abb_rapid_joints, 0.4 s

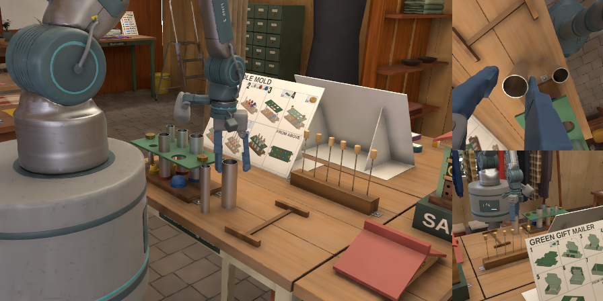R joints -28 37 127 0 16 -41, 399 199 111, 0 0 -100, -94 35 0, 53. Torso joints 283. Base. Camera 60 -791 522, 31 89 -33, 95 -32 3
MoveAbsJ [-28.5,37.0,127.0,-0.1,16.2,-41.0], vmax, fine, tool0;
g_MoveTo 52.8;
Set_torso [283.0];
Set_base [0.0,0.0,0.0];

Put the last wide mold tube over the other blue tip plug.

MoveAbsJ [-28.4,37.0,126.9,-0.2,16.4,-40.9], vmax, fine, tool0;
g_MoveTo 8.4;
Set_base [0.0,0.1,0.0];
